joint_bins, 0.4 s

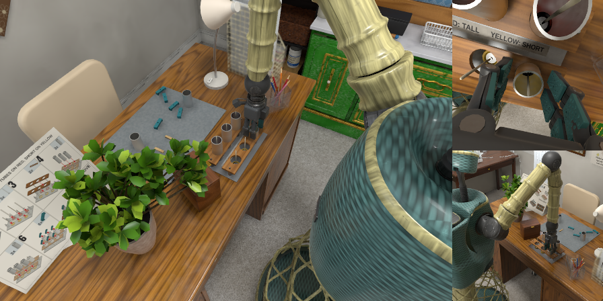R joints 141 16 -19 137 -30 0 18, 451 -394 84, 0 0 -100, -21 -98 0, 54. Torso joints 646. Base. Camera 296 335 942, 21 -56 -80, -95 -32 -3

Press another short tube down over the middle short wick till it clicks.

148 131 127 128 128 108 126 124 128 128 128 128
